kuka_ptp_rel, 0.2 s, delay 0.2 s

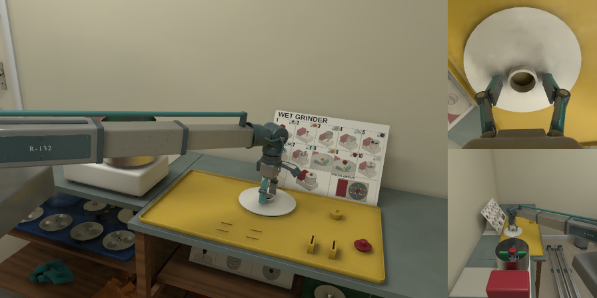R joints -36 84 206 206 0 -84 60, 747 514 30, 0 -1 -100, -39 -92 1, 70. Torso joints 637. Base. Camera 722 -640 654, -11 92 -37, 99 14 5

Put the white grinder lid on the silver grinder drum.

GRIP(30.2)
